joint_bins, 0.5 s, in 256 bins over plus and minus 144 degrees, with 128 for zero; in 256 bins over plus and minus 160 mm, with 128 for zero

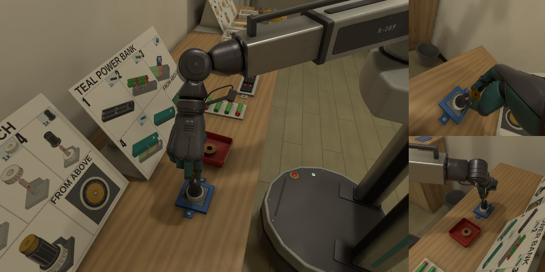R joints -42 82 151 36 -70 -76, 464 519 912, 1 0 -100, -34 94 -1, 18, tips 15 30 122, 24 62 123, 6 65 123, -8 28 64, -17 31 56. Torso joints 697. Camera 294 843 1358, 30 -67 -68, -91 -42 1

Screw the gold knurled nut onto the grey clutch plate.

128 127 130 128 129 128 8 128 128 128 128 128 128 128 128 128 128 128 128 128 128 128 128
